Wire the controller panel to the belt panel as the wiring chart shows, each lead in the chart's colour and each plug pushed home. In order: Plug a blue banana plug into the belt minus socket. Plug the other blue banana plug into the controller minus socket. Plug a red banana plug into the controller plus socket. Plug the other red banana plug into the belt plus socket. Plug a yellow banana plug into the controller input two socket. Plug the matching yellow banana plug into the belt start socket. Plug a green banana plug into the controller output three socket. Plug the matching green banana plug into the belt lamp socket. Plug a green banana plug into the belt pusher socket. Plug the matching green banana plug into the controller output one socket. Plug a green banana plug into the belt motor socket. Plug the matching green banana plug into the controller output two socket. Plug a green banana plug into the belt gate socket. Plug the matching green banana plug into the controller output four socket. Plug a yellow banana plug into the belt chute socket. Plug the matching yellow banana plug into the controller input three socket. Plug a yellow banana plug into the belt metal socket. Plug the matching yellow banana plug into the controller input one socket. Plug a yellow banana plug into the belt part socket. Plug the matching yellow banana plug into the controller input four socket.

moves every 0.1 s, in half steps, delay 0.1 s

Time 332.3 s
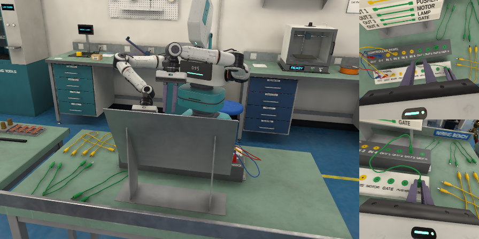C523 R452667573490566425401503516018e414593675 L490619547495596473401499516027e564570587

hold
R501496502502500499500 L499500504502504501503
R504490509509500498500 L495500511504512501500
R504484522517500499500 L487498523505526504500
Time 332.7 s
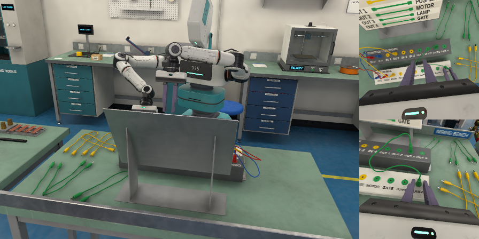C523 R452667574490568428401503517027e414591675 L489619548493596474402499520027e564570586

R504472537526500497500 L478496539508542507500
R506464550535500496500e514424508 L472494552512554510500
R507458560543502494500 L469492557511562512500
R507454567550502492500 L468492559511564514500
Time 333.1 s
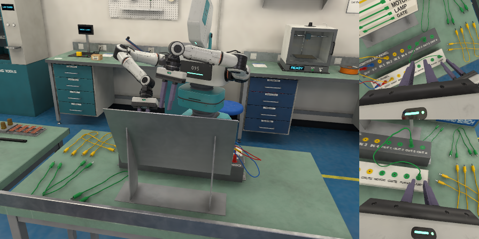C523 R453660583492581443402502517027e415580677 L484618557482597484414492550030e567571585

R505448568553502490500 L468494559508562515500
R496438563550506486506 L468492559507562519500
R478426554543514481500 L470492560504562522500
R458426544537520480500 L470490558501560523500
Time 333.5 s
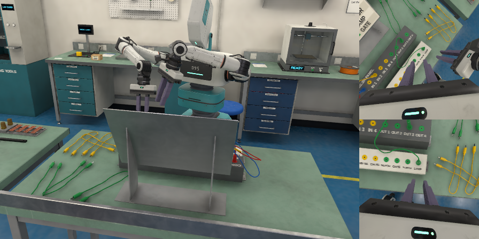C523 R453648597499597475403504522027e419570678 L477617569466594502448480583030e570576582

R436450540533524479500 L468490559500560527500
R422486540531528480506 L468490559498560529500
R417530540530528482497 L470490558495558530500
R419562541532528484500 L470488558494556534500
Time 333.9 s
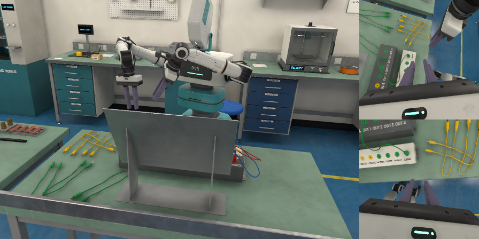C523 R439640605512599498410511542033e417570680 L471614582453586519495476597030e572582580

R420580539533528487500 L470488558493554538500
R422584538535528487507 L470488558491550539500
R425584536534528489500 L471488556491548539500
R432574532531524493500 L475490549492542535500
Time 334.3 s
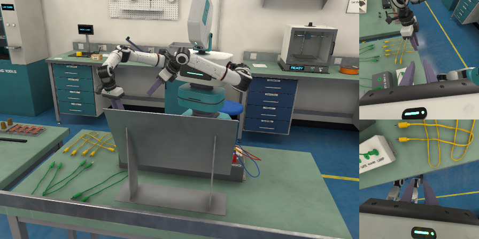C523 R422657614525595520422508562030e416582676 L464612595441573535539488591030e573591578

R449554525524516497500 L483492537493530525500
R471532514513510498500 L491494522495518517500
R486514504
R496504501501500502500 L499500502
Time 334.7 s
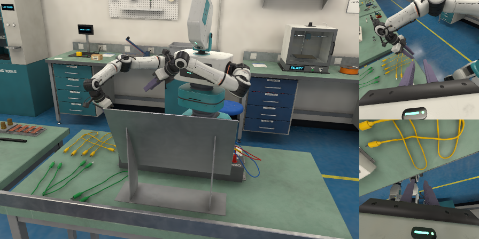C523 R412667619532590530430501572030e419593666 L461610602437564543557501582030e571598578

hold
hold
B501500498
B504500489
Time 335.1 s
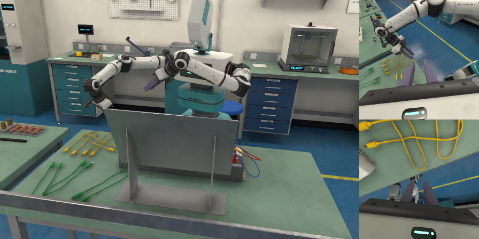C523 R412668619531590531430500571030e419593666 L461610602437564544557500582030e571598578

B510500475
B516499461
R496502501 L496502501 B520499449
B524499439
